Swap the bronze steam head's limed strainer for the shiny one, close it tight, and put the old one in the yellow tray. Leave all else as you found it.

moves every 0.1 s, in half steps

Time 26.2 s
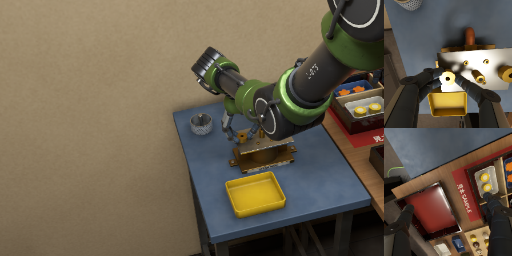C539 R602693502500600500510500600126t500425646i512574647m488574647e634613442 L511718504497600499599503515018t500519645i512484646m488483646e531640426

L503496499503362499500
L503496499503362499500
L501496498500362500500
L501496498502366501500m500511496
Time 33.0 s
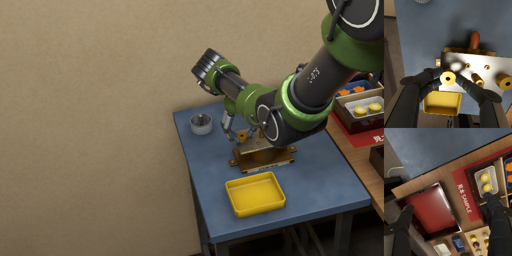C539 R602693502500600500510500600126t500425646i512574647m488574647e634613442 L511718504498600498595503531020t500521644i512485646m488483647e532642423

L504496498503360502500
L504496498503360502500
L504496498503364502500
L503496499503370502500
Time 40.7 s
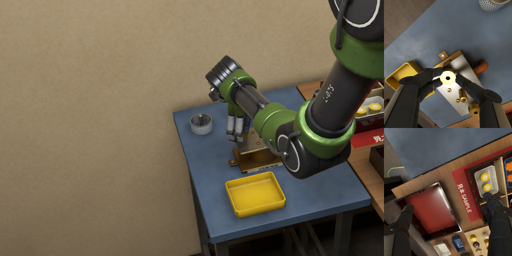C539 R602693502500600500510500600126t500425646i512574647m488574647e634613442 L511717504499600496538504592020t500521644i512483646m488484646e538648412

L501496498503376502500t500489496i500509497m500509497
L501496498503406502500t500495499i500504499m500504499
L501496498503442502500t500501500i500499500m500499500
L501498498502474501500t500502500i500498500m500498500
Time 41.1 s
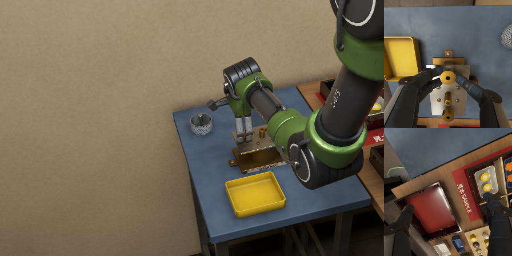C539 R602693502500600500510500600126t500425646i512574647m488574647e634613442 L511717504500600497486503599023t500523645i512482647m488483646e542650407

Lt500503500i500497500m500497500
L501498498t500503500i500496500m500496500
L501498498500500500500t500503500
Lt500501500i500497500m500497500
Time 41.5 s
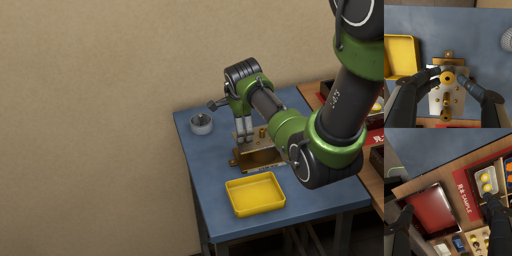C539 R602693502500600500510500600126t500425646i512574647m488574647e634613442 L511717504500600498484502599030t500526645i512478647m488479647e543650407

Li500496500m500496500
hold
L504498498t500500501m500497500
L505498496t500501501
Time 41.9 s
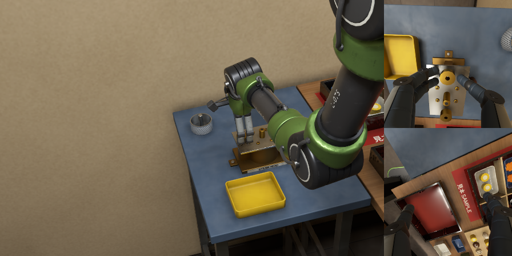C539 R602693502500600500510500600126t500425646i512574647m488574647e634613442 L511717504500600498484502599034t500526645i512475647m488475647e543650407

hold
hold
hold
L503498499500540500500
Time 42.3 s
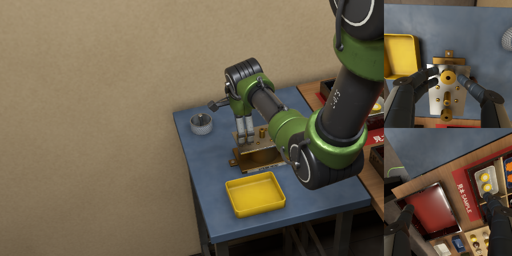C539 R602693502500600500510500600126t500425646i512574647m488574647e634613442 L511717504500600497485503599035t500527646i512475647m488475647e543650407

L503498499500582500500
L503498499500616500500
L501496498501630498500
L503496499501638498500
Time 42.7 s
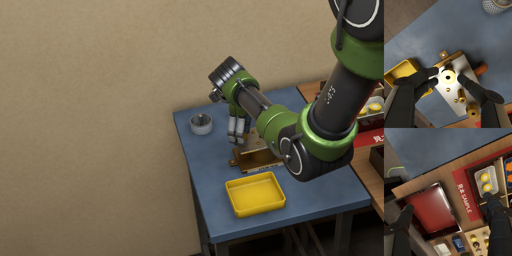C539 R602693502500600500510500600126t500425646i512574647m488574647e634613442 L511717504498600497551503586035t500527646i512475647m488475647e539649410

L501494498501640498500
L503496499501640498500
L501496498500640500500
L503496499498640499500
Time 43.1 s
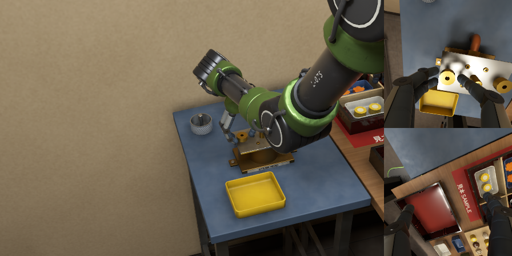C539 R602693502500600500510500600126t500425646i512574647m488574647e634613442 L511717504497600500598503518035t500527646i512475647m488475647e532642422

L504496498498640499500
L502496497498640499500
L503496495498640499500
L503496495498640499500
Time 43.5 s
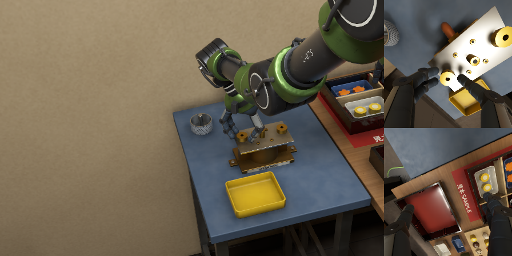C539 R602693502500600500510500600126t500425646i512574647m488574647e634613442 L511717504497600502578503438035t500527646i512475647m488475647e529632437

L503496495498640499500
L503496495498640499500
L503496495500640500500
L503496495500640500500
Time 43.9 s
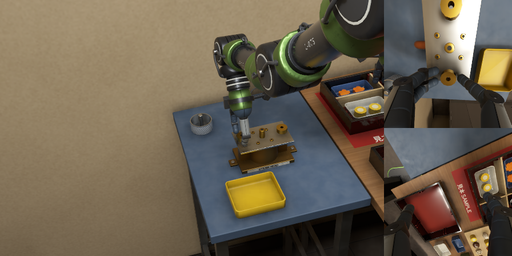C539 R602693502500600500510500600126t500425646i512574647m488574647e634613442 L511717504500600503504503400035t500527646i512475647m488475647e532627443

L503496495499640502500
L502494497499640502500
L500496496499640502500
L500496496499640502500
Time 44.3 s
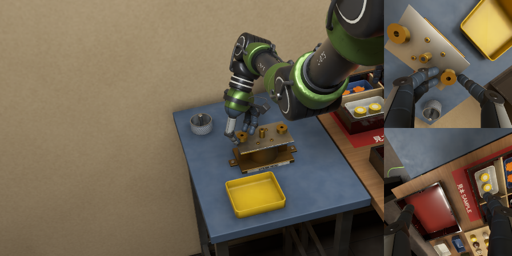C539 R602693502500600500510500600126t500425646i512574647m488574647e634613442 L511717504502600502428503431035t500527646i512475647m488475647e540636435

L502496497499640502500
L502496497501640503500
L502498497502640501500t500498500i500502500m500502500
L502498497502640501500t500494500i500505500m500505500
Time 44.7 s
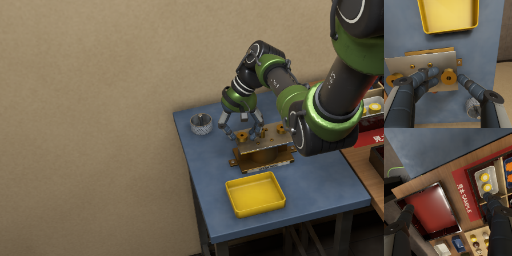C539 R602693502500600500510500600126t500425646i512574647m488574647e634613442 L511717504503600499400503509033t500526646i512475647m488475647e544645421

L501498498500638500500
L501498498502634501500t500494500i500505500m500505500
L501500498502628501500t500500499i500505500m500505500
L503500499503606502500t500500499i500505500m500505500
